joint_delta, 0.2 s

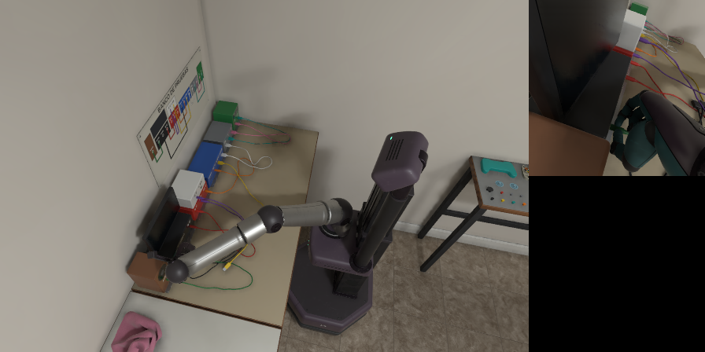R joints -37 64 11 33 131 -99 -38, 646 312 33, 35 -2 -94, -5 -100 0, 0, tips 15 37 106, 18 56 109, 6 45 63, -10 43 56, -22 42 51. Torso joints 510. Base. Camera 194 763 1220, 15 -61 -78, -97 -23 0

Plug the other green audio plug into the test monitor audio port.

R500501500501499501499505t500495499i499506500m500500500r500500500l500500500 B500500500
